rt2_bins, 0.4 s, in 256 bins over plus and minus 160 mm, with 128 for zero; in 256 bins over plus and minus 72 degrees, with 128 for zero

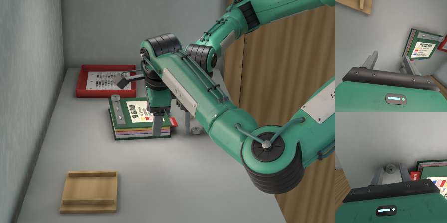R 495 -150 15, 0 0 -100, 94 33 0, 45. L 605 30 122, 9 -37 -93, 22 -90 38, 75. Base. Camera 538 1274 668, 2 -92 -39, -100 -4 3

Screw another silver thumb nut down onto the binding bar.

0 128 128 128 128 128 128 211 128 128 128 128 128 128 81 128 128 128
